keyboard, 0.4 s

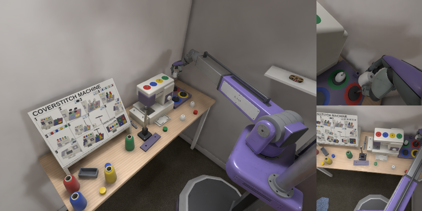R 200 709 1202, -1 100 0, -82 0 58, 30, tips 15 24 121, 24 70 123, 6 69 123, -8 28 65, -17 31 56. Base. Camera 921, 6 66 75, 100 -8 0

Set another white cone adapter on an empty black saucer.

> d15 f48 w26 x15 thumb -1 -1 1 ring 0 1 -1
